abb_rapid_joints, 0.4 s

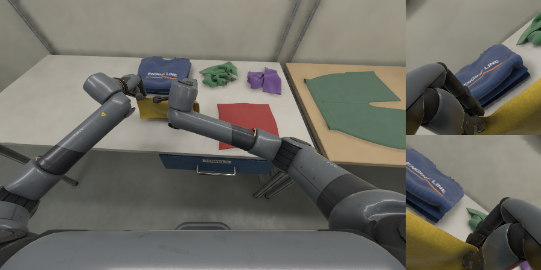R joints 49 16 -60 93 -3 -85 76, 625 65 963, 32 -1 -95, 95 -7 32, 0, tips 16 35 123, 24 50 125, 6 52 126, -13 48 121. L joints 18 52 -24 115 22 -58 43, 635 258 971, 30 -2 -95, -95 6 -30, 0, tips 16 -35 124, 24 -52 125, 6 -50 126, -13 -48 121. Torso joints 659. Base. Head 0 55. Camera 122 0 1403, 57 0 -82, 0 -100 0
T_ROB_R: MoveAbsJ [49.1,16.3,-59.5,93.4,-2.9,-84.9,76.0], vmax, fine, tool0;
T_ROB_R: g_MoveTo 0.2;
T_ROB_R: Set_thumb [16.4,34.6,123.2];
T_ROB_R: Set_index [23.8,50.5,124.9];
T_ROB_R: Set_middle [5.6,52.1,126.0];
T_ROB_R: Set_ring [-12.6,47.9,121.1];
T_ROB_L: MoveAbsJ [17.8,52.3,-23.6,114.8,22.1,-58.3,43.0], vmax, fine, tool0;
T_ROB_L: g_MoveTo 0.0;
T_ROB_L: Set_thumb [16.1,-35.3,123.7];
T_ROB_L: Set_index [23.9,-51.5,125.3];
T_ROB_L: Set_middle [5.6,-50.0,126.0];
T_ROB_L: Set_ring [-12.6,-47.7,121.0];
Set_torso [658.9];
Set_base [0.0,0.0,0.0];
Set_head [0.0,55.0];

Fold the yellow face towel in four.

T_ROB_R: MoveAbsJ [55.7,14.2,-54.8,83.4,6.7,-81.7,70.7], vmax, fine, tool0;
T_ROB_R: g_MoveTo 0.0;
T_ROB_R: Set_thumb [22.6,75.6,101.4];
T_ROB_R: Set_index [21.6,24.1,110.5];
T_ROB_R: Set_middle [5.6,36.4,117.2];
T_ROB_R: Set_ring [-13.1,47.6,120.9];
T_ROB_L: MoveAbsJ [31.0,49.8,-27.0,103.6,30.2,-63.0,38.6], vmax, fine, tool0;
T_ROB_L: Set_thumb [22.6,-76.8,101.2];
T_ROB_L: Set_index [21.8,-25.1,111.1];
T_ROB_L: Set_middle [5.6,-34.5,117.1];
T_ROB_L: Set_ring [-13.1,-47.9,120.9];
